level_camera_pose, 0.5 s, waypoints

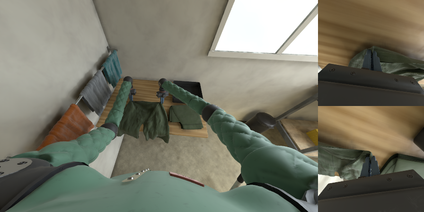R 32 833 697, -3 97 -25, 91 13 39, 4. L -287 835 728, -2 97 -26, 100 -1 -10, 4. Base. Head 6 52. Camera 1685, 0 79 61, 100 0 0
R508708424497597475591513539004 L428709432498597474600499490004 B500500500 E500500

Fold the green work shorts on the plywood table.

R508709424498597475591512539000 L428709432498597474600500490006 B550499499
